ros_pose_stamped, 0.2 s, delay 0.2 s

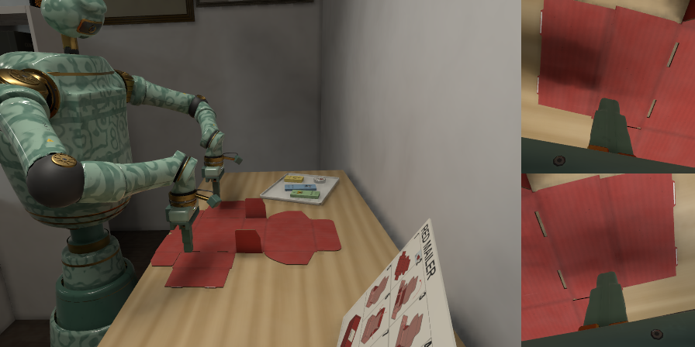R 395 -195 56, 0 -1 -100, 2 -100 1, 0. L 398 174 56, 0 0 -100, 0 -100 0, 0. Base. Camera 657 -991 490, -8 96 -29, 100 7 -3
right_pose: {position: {x: 0.3951, y: -0.1946, z: 0.0559}, orientation: {x: 1.000, y: 0.010, z: 0.001, w: 0.007}}
right_gripper: {position: 0.0000}
left_pose: {position: {x: 0.3980, y: 0.1735, z: 0.0561}, orientation: {x: 1.000, y: 0.002, z: 0.002, w: 0.000}}
left_gripper: {position: 0.0000}
base: {forward: 0.0000, left: 0.0000, turn_left: 0.000}

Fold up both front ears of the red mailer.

right_pose: {position: {x: 0.3156, y: -0.2130, z: 0.0284}, orientation: {x: 1.000, y: 0.010, z: -0.004, w: 0.007}}
left_pose: {position: {x: 0.3194, y: 0.1918, z: 0.0276}, orientation: {x: 1.000, y: 0.002, z: -0.003, w: -0.001}}
base: {forward: 0.0001, left: 0.0001, turn_left: 0.000}
